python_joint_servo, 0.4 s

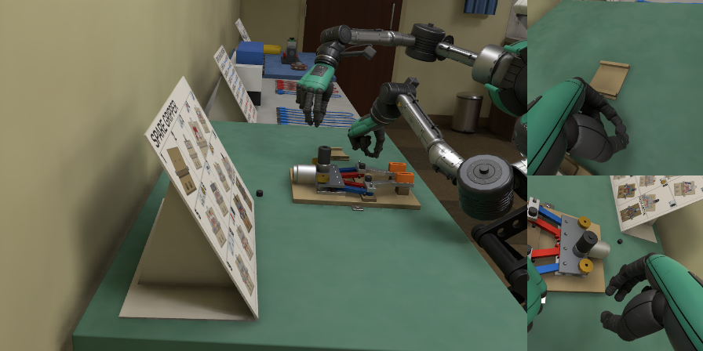R joints 118 47 -101 85 117 -59 -28, 600 -150 129, 0 -2 -100, 49 87 -1, 20, tips 15 29 124, 23 64 125, 6 65 125, -10 40 66, -22 39 60. L joints 72 11 -64 98 58 -72 41, 450 -170 44, -28 -24 -93, -74 67 5, 3, tips 15 -33 124, 16 -58 125, 6 -44 68, -10 -41 60, -21 -40 54. Torso joints 180. Base. Camera 745 1142 446, -1 -94 -35, -100 -1 5
right.servo_j([2.065, 0.827, -1.765, 1.480, 2.034, -1.031, -0.493])
right.gripper.move(0.020)
right.move_thumb(0.015, 0.029, 0.124)
right.move_index(0.023, 0.064, 0.125)
right.move_middle(0.006, 0.065, 0.125)
right.move_ring(-0.010, 0.040, 0.066)
right.move_little(-0.022, 0.039, 0.060)
left.servo_j([1.261, 0.190, -1.113, 1.712, 1.013, -1.258, 0.709])
left.gripper.move(0.003)
left.move_thumb(0.015, -0.033, 0.124)
left.move_index(0.016, -0.058, 0.125)
left.move_middle(0.006, -0.044, 0.068)
left.move_ring(-0.010, -0.041, 0.060)
left.move_little(-0.021, -0.040, 0.054)
torso.move(0.180)
base.move(0.000, 0.000, 0.000)

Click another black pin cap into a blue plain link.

right.move_little(-0.021, 0.039, 0.060)
left.servo_j([1.158, 0.190, -1.048, 1.633, 1.130, -1.141, 0.639])
left.gripper.move(0.000)
left.move_thumb(0.016, -0.037, 0.123)
left.move_index(0.016, -0.054, 0.124)
left.move_middle(0.006, -0.044, 0.067)
left.move_little(-0.021, -0.040, 0.055)
